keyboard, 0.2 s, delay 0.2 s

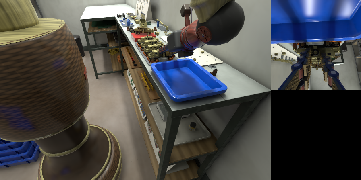R 115 216 525, -19 53 83, -98 0 -22, 21. Base. Camera 1052, -2 62 78, 100 4 0

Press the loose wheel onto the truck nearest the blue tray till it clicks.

> d2 r5 w2 x11
